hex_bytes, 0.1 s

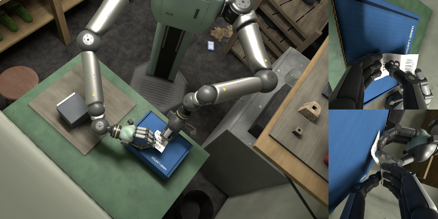R 130 1063 311, 97 9 -22, 19 -86 48, 0, tips 0 -9 145, 23 5 145, 0 5 145, -23 1 145. L 194 1091 345, -33 85 -41, -54 -53 -66, 6, tips 0 12 145, 23 -11 146, 0 -11 147, -23 -10 146. Base. Camera 1197, 16 90 40, 99 -17 0

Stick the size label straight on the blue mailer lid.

8028057FE800800800FF28007E880E8008008008008008008008008007FF7F1819800800800F33800800800800800800800800800800800800800800800
